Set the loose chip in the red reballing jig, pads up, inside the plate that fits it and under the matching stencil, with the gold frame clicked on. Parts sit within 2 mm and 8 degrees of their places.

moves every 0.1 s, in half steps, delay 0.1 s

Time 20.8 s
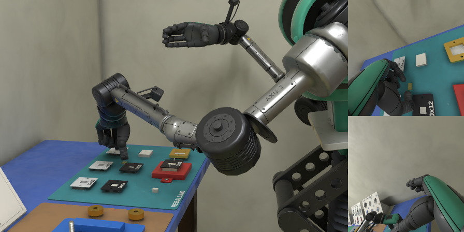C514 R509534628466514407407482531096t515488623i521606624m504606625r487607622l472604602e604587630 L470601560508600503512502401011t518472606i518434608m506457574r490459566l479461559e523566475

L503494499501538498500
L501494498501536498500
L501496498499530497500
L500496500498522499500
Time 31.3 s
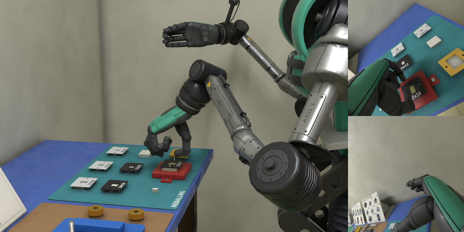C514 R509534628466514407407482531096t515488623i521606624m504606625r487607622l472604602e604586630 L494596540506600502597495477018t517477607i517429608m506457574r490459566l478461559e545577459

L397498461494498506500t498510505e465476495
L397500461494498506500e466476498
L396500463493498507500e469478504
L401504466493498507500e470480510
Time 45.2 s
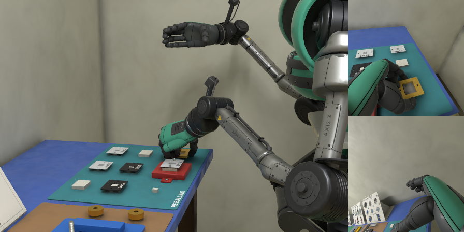C514 R509534628466514407407482531096t515488623i521606624m504606625r487607622l472604602e604587630 L504601571511579560598500482026t515482624i515425625m506457572r491460564l479461557e563587464

L500494500m500500497r500500497l501500498
L500490500m500500497l500500498
L500488500m500500497r500500497l500500498
L500486500m500500497r499500497l500500498
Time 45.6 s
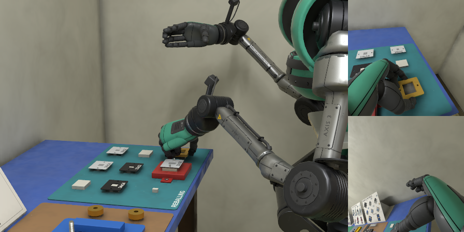C514 R509534628466514407407482531096t515488623i521606624m504606625r487607622l472604602e604587630 L504600571511579560598500482025t515482624i515426625m506457568r491460561l479461555e563587465

L500484500
L500486500501502498500m500500497r500499498l500499498
L500488500
L500492500500500500500
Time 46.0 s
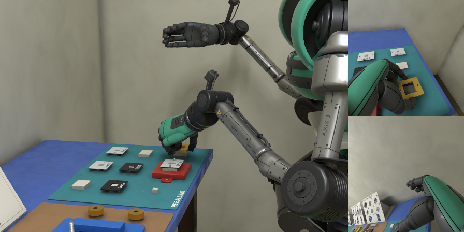C514 R509534628466514407407482531096t515488623i521606624m504606625r487607622l472604602e604587630 L504597571512579561598500481025t515482624i515426625m506457565r490460558l479460552e562587465

Lt500487498m500499498r499499499l500499499
hold
hold
L497488482m500499500r500498499l500499499
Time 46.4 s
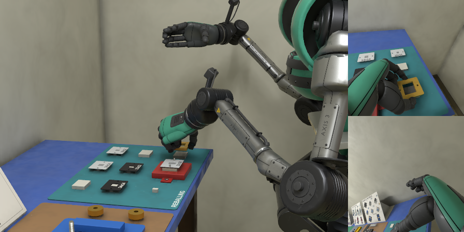C514 R509534628466514407407482531096t515488623i521606624m504606625r487607622l472604602e604587630 L504597571512579561598500482026t515481624i515426625m506456563r490459557l478459551e562587465

L494480461500502500500
L489480434500504500500
L487484419500504500500
L485490411500504500500
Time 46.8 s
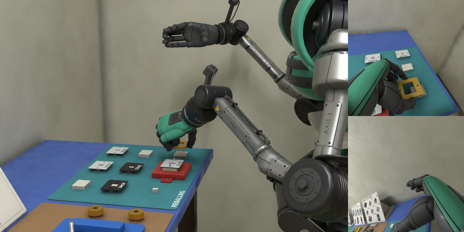C514 R509534628466514407407482531096t515488623i521606624m504606625r487607622l472604602e604587630 L502593560512579560598500480026t514481624i515425625m506455563r490457556l478458551e562582454

L486498413500504500500
L488504429500504500500
L491506450
L495504473
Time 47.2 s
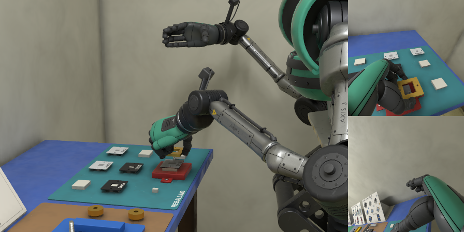C514 R509534628466514407407482531096t515488623i521606624m504606625r487607622l472604602e604587630 L499593544514579560597500478026t514481624i515425625m506455563r490457556l478458551e566572440

L498500492
hold
hold
L501506498499500497500
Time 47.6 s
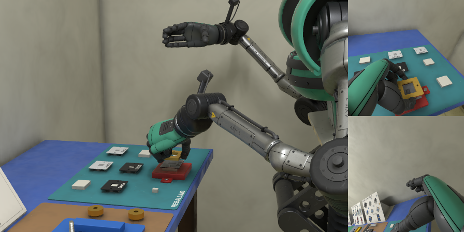C514 R509534628466514407407482531096t515488623i521606624m504606625r487607622l472604602e604587630 L499593542514579560597500477026t514481624i515425625m506455563r490457556l478458551e566571439

L501514498
L501516498501500498500
L501514498
L500508500
